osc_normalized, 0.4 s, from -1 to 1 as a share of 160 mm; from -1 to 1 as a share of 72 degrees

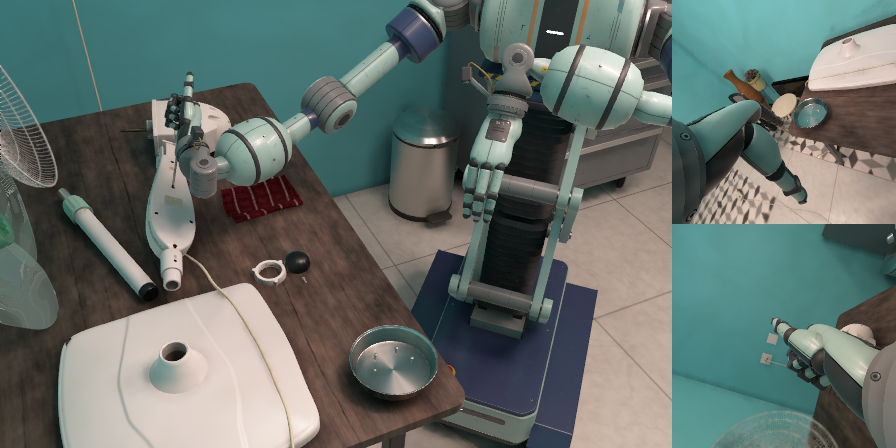R 478 -708 277, -9 -94 33, -99 6 -9, 0, tips 68 94 80, 22 39 60, 5 38 58, -12 34 51. L 517 -42 252, 0 0 -100, -100 0 0, 96, tips 15 12 123, 21 -106 124, 4 -106 125, -13 -107 122. Camera 1496 97 982, -71 -29 -64, -38 93 0

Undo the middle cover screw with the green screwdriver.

[-0.001, -0.005, -0.016, -0.001, 0.001, -0.007, 1.00, 0.000, 0.000, 0.000, 0.000, 0.000, 0.000, 0.000, 0.000, 0.000, 0.000, 0.000, 0.000, 0.002, 0.001, 0.001, 0.000, 0.000, 0.000, -1.00, 0.000, 0.000, 0.000, 0.000, 0.000, 0.000, 0.000, 0.000, 0.000, 0.000, 0.000, 0.000]
